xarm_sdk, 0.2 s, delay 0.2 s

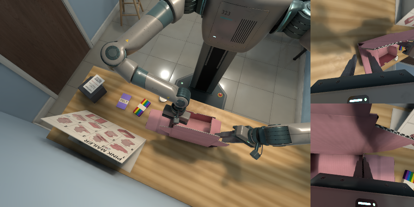R 585 -121 874, 38 -2 -92, -2 -100 2, 3. L 543 129 925, 6 -50 -87, -1 -87 50, 44. Base. Camera 794 -88 1753, -35 -18 -92, -37 93 -5
right.set_servo_cartesian([585.0, -121.2, 873.7, 179.0, -22.4, -0.7])
right.set_gripper_position(17)
left.set_servo_cartesian([543.4, 128.6, 924.9, 150.2, -3.0, 1.2])
left.set_gripper_position(292)
base.move(0.0, 0.0, 0.0)

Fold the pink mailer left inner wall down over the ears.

right.set_servo_cartesian([585.0, -122.9, 866.3, 177.2, -21.6, 0.3])
right.set_gripper_position(2)
left.set_servo_cartesian([540.5, 88.6, 916.5, 150.5, -7.9, 2.0])
base.move(0.0, -0.2, 0.0)
